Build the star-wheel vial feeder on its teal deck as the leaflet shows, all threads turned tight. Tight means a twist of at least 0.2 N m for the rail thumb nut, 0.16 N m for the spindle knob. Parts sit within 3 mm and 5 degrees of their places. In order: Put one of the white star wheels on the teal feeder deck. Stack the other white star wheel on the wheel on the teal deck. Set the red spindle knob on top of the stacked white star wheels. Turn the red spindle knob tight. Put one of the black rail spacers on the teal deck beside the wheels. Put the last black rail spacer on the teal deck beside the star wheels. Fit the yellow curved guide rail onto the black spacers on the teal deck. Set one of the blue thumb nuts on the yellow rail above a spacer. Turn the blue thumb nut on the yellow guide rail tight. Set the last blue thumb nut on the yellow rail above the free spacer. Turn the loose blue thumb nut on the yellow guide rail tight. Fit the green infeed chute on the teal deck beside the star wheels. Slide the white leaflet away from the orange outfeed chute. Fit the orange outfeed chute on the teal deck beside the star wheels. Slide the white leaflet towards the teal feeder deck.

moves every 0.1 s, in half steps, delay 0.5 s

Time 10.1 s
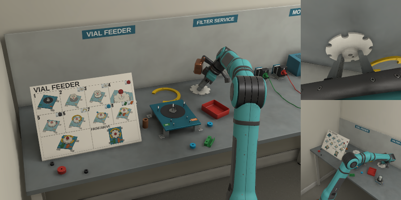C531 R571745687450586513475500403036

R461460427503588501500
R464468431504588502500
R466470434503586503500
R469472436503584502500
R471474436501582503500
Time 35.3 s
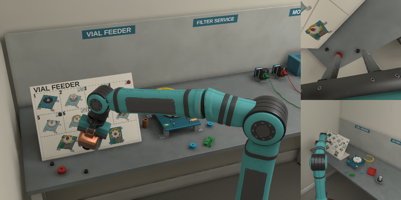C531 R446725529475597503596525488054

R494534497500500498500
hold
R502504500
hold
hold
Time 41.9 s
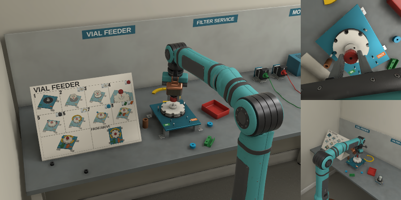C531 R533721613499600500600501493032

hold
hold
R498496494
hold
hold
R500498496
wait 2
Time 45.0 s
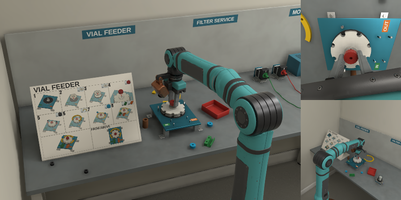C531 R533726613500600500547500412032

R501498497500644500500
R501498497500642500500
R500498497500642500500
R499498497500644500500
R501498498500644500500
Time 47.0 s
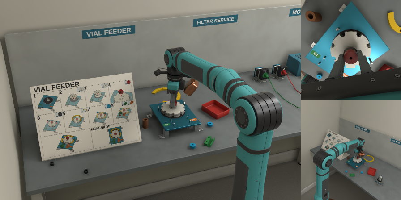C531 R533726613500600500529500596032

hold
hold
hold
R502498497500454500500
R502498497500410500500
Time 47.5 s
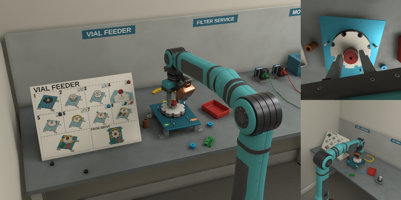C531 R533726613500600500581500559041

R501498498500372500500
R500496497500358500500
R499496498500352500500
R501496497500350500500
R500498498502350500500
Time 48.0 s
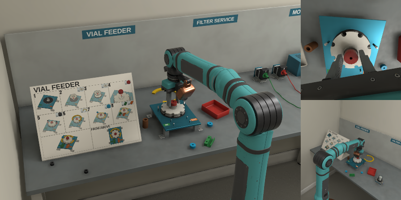C531 R533726613500600500576500565041

R500498498502352500500
R501498496502352500500
R502496496500352500500
R501496496500352500500
R500498497500352500500
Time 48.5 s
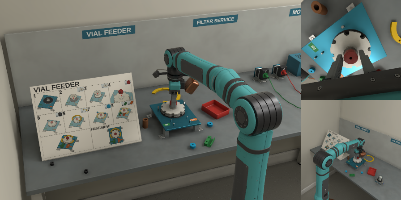C531 R533726613501600499490501599041

R499498498500350500500
R499498498500350500500
R500496498500350500500
R500496498500352502500
R501498496499352502500
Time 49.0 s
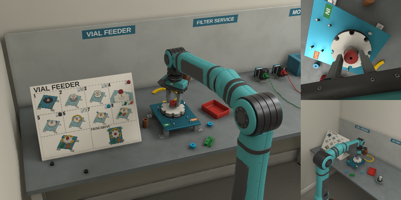C531 R533726613501600500410500544041

R502498496499352502500
R501498496500352500500
R500496497500352500500
R501496497500352500500
R501498497500350500500
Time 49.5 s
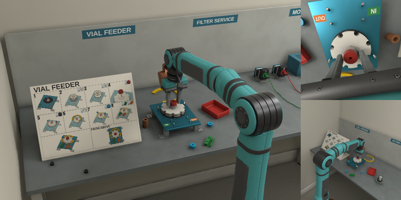C531 R533726613500600500415500447041

R500498498500350500500
R500498498500350500500
R501498498500352500500
R501498498500352500500
R500498497500352500500
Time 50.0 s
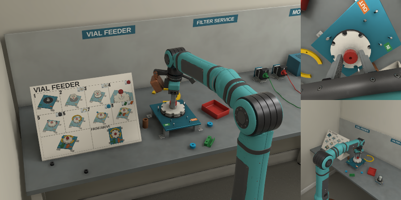C531 R533726613500600500500500400041

R500496497500352500500
R501496497500366500500
R501496498500398500500
R500498498500434500482
hold
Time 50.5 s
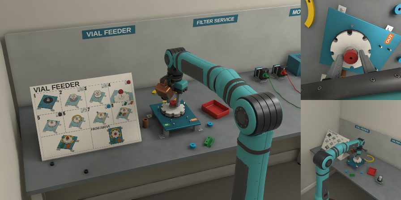C531 R533726613500600500585500448041

hold
hold
hold
hold
R500498498500546500500
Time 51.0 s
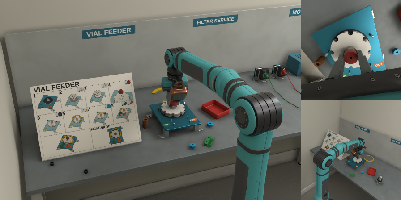C531 R533726613500600500598500520032

R500498498500592500500
R500498498500630500500
R500498498500644500500
R500498498500650500500
R501498497500652500500
R501498497500652500500
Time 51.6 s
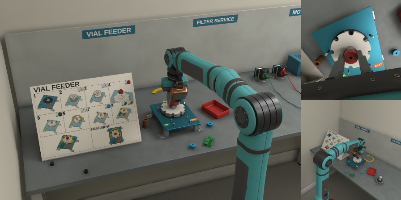C531 R533726613500600499599500514032

R500498497500652500500
R500498497500650500500
R501498498500652500500
R500498498500652500500
R500498498500652500500
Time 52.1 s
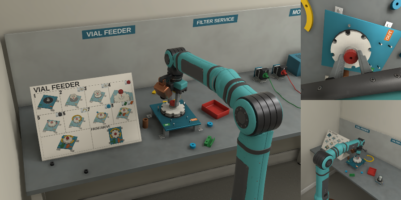C531 R533726613500600500566500425032

R502498498500652500500
R501498497500650500500
R500498497500650500500
R500498497500650500500
R500498496500652500500
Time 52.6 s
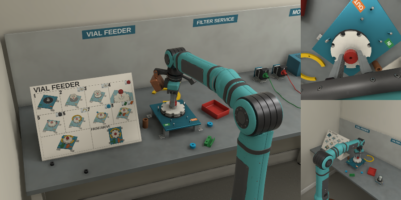C531 R533726613500600500470500405032

R501498496500652500500
R501498496500652500500
R500498496500652500500
R501498498500652500500
R501498497500652500500
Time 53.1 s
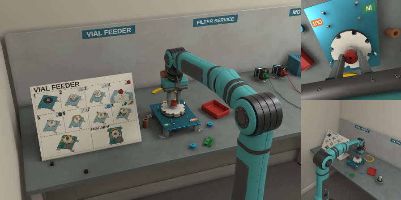C531 R533726614500600500403500477032

R500498497500652500500
R500498497500652500500
R500498496500652500500
R501498496500652500500
R500498496500650500500
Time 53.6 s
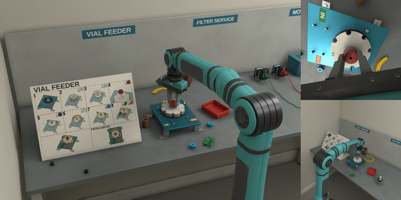C531 R533726613500600500430500572032

R499498496500646500500
R501498497500618500500
R501498497500586500510
R500498497500548500509
hold
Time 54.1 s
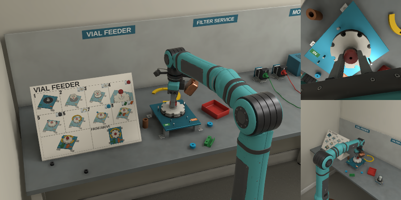C531 R533726613500600500526500597032

R500498497500508500500
hold
hold
hold
R501496498500454500500
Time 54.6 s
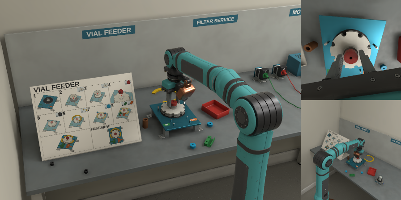C531 R533726613500600500581500559041

R501496498500410500500
R501496498500372500500
R500498497500358500500
R501498497500352500500
R501498497500350500500
R502498498502350500500
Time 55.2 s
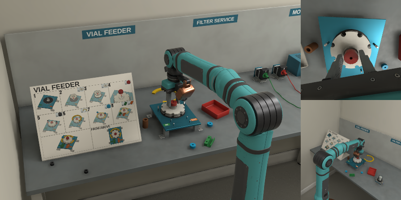C531 R533726613500600499580500560041

R500498498502352500500
R501496496502352500500
R499496497500352500500
R500496497500352500500
R500498497500352500500
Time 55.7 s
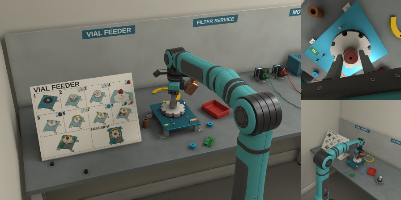C531 R533726613501600499499501600041

R501498497500352500500
R501498497500352500500
R500498498500350502500
R500498498500350502500
R501496496499350502500
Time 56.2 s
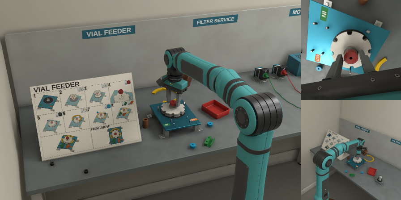C531 R533726613501600500415500552041

R502496496500352500500
R500496497500352500500
R500498497500352500500
R501498497500352500500
R501498498500352500500
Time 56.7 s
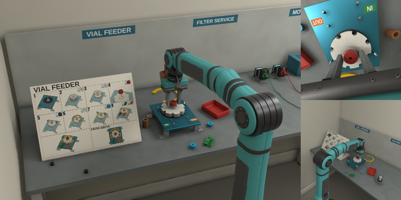C531 R533726613500600500411500455041

R502498498500352500500
R500498498500352500500
R501498498500352500500
R499496497500352500500
R500496497500350500500
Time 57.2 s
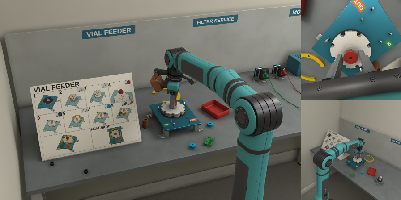C531 R533726613500600500490500400041

R500496497500350500500
R501498497500366500500
R501498498500398500500
R500498498500436500482
R500498498500466500500
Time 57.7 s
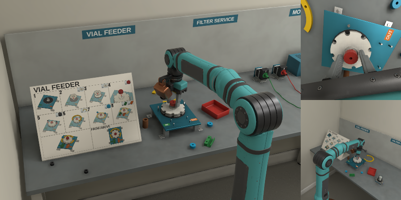C531 R533726613500600500579500439041

hold
hold
hold
hold
R500498498500546500500
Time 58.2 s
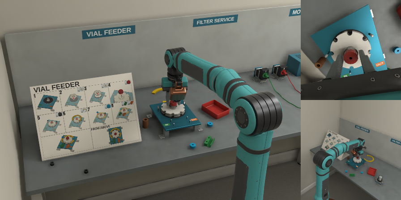C531 R533726613500600499598500517032

R500498498500592500500
R500498498500632500500
R500498498500646500500
R500498498500650500500
R501498497500652500500
R501498497500652500500
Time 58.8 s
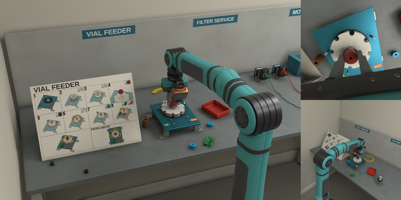C531 R533726613500600499598500520032

R500498497500652500500
R500498497500652500500
R501498498500652500500
R500498498500652500500
R500498498500652500500
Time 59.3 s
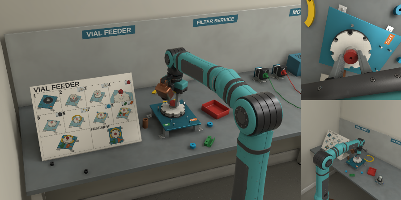C531 R533726613499600500574500432032

R502498498500652500500
R501498497500652500500
R500498497500652500500
R500498497500650500500
R499498497500650500500
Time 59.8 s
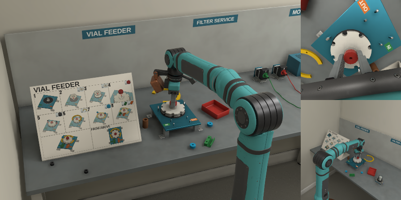C531 R533726613499600500479500402032

R501498496500652500500
R501498496500652500500
R500498496500652500500
R501498498500652500500
R501498497500652500500
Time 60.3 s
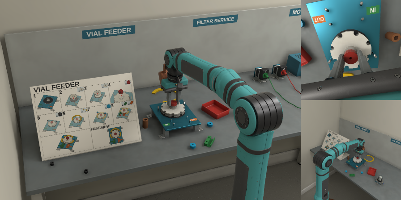C531 R533726613500600501405500468032

R500498497500652500500
R500498497500652500500
R500498496500652500500
R501498496500652500500
R500498496500652500500
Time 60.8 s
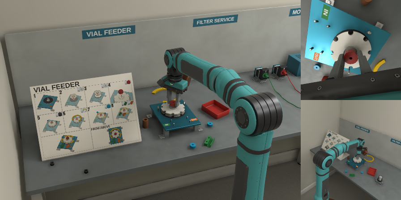C531 R533726613501600500424500565032

R499498496500646500500
R501498497500618500500
R501498497500586500510
R500496497500548500509
hold
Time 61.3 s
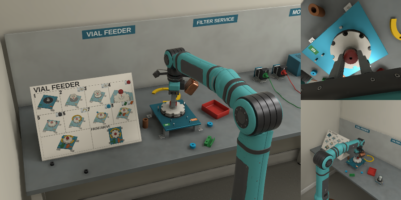C531 R533726613501600500517500599032

hold
R501498498500502500500
hold
hold
hold
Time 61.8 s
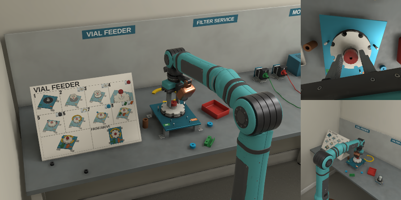C531 R533726613500600499580500560041

R500496497500454500500
R500496497500410500500
R500498497500372500500
R500498497500358500500
R501498497500352500500
R501496497500350500500
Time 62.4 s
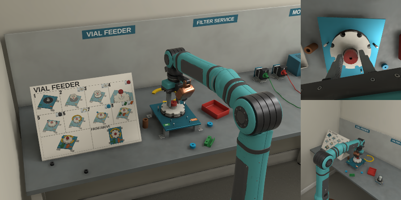C531 R533726613500600499582500557041

R502496498502350502500
R500498498502352502500
R501498496502352500500
R500498496500352500500
R499498497500352500500
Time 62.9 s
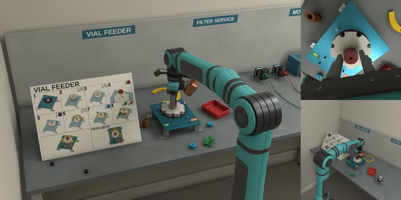C531 R533726613501600499510501599041

R500496497500352500500
R501496497500350500500
R501496497500350500500
R502498498500350500500
R500498498500352502500
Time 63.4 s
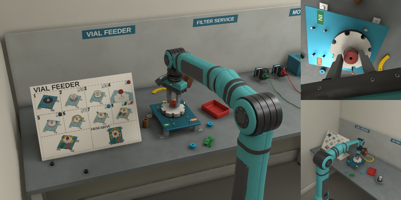C531 R533726613500600500421500561041

R501498498499352502500
R499496497501352503500
R500496497502352501500
R500498497500352500500
R501498497500352500500
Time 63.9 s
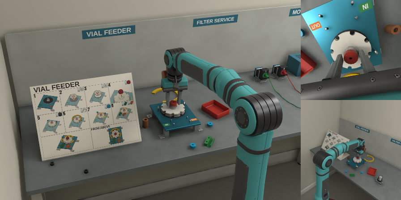C531 R533726613500600500406500465041

R501498497500350500500
R502498498500350500500
R500496496500350500500
R501498498500352500500
R499498497500352500500
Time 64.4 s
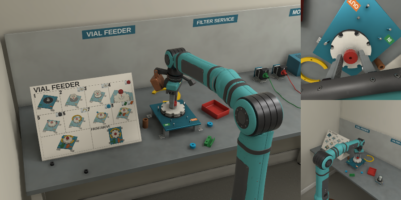C531 R533726613499600500480500402041

R501498498500352500500
R500496497500352500500
R501496497500366500500
R501498498500398500500
R500498498500434500482
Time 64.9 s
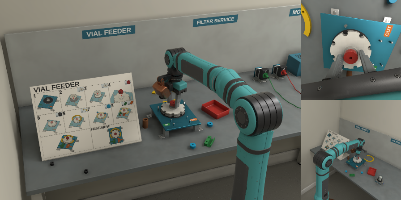C531 R533726613499600500573500431041

hold
hold
hold
hold
hold
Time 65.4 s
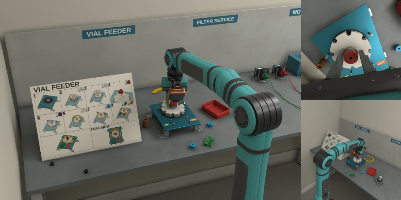C531 R533726613500600499599500513041

R501496496500544500500
R501498496500590500500
R501498496500630500500
R500498496500646500500
R500498498500650500500
R501498497500652500500
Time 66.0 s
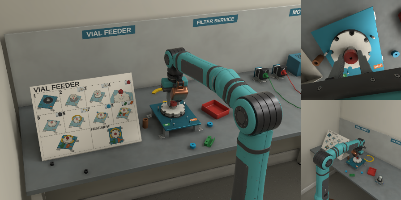C531 R533726613500600499597500522032

R501498497500652500500
R500498497500652500500
R500498497500652500500
R501498498500652500500
R500498498500650500500
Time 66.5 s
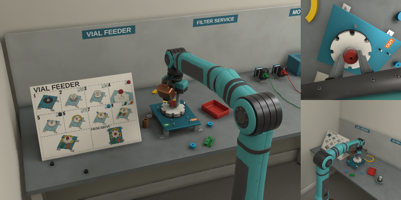C531 R533726613499600500580500440032

R500498498500650500500
R500498498500650500500
R501498497500652500500
R500498497498652501500
R500498497499652501500
